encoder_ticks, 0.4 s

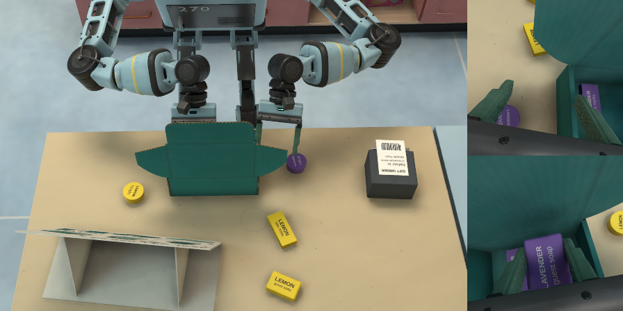R joints 107 16 -69 97 -138 97 69, 614 -35 139, 60 0 -80, 0 -100 0, 49. L joints 102 44 -68 115 -134 81 58, 598 175 123, 65 -11 -75, -15 -99 1, 85. Torso joints 355. Base. Camera 1541 74 1427, -58 -1 -82, 1 100 -1
3262,2227,1257,3154,473,3148,2837,49,3205,2549,1274,3361,527,2964,2707,85,355,0,0,2048

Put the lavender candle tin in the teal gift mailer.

3264,2211,1252,3138,471,3143,2841,40,3111,2686,1276,3442,462,2853,2701,85,356,0,0,2048
